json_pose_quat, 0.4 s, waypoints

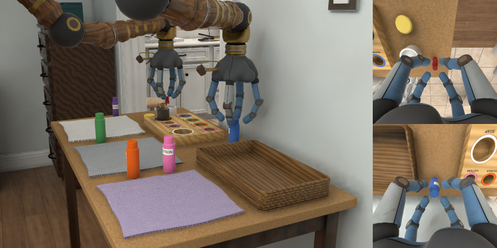R 773 -182 100, 0 0 -100, 70 71 0, 53, tips 0 -36 178, 36 0 179, 0 37 179, -36 0 178. L 762 317 78, 0 0 -100, -71 70 0, 40, tips 0 30 179, 30 0 179, 0 -29 179, -30 0 178. Base. Camera 161 -1192 408, 40 88 -27, 91 -42 0
{"right": {"position": [0.773, -0.182, 0.100], "rotation": [0.001, -0.381, -0.925, 0.000], "gripper": 0.053, "thumb": [0.000, -0.036, 0.178], "index": [0.036, 0.000, 0.179], "middle": [0.000, 0.037, 0.179], "ring": [-0.036, 0.000, 0.178]}, "left": {"position": [0.762, 0.317, 0.078], "rotation": [0.001, -0.385, 0.923, 0.002], "gripper": 0.040, "thumb": [0.000, 0.030, 0.179], "index": [0.030, 0.000, 0.179], "middle": [0.000, -0.029, 0.179], "ring": [-0.030, 0.000, 0.178]}, "base": [0.000, 0.000, 0.000]}

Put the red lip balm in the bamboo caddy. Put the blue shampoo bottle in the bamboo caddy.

{"right": {"position": [0.774, -0.182, 0.068], "rotation": [0.000, -0.381, -0.925, 0.000], "index": [0.037, 0.000, 0.178]}, "left": {"position": [0.762, 0.318, 0.047], "rotation": [0.002, -0.385, 0.923, 0.001], "gripper": 0.039, "ring": [-0.030, 0.000, 0.179]}}
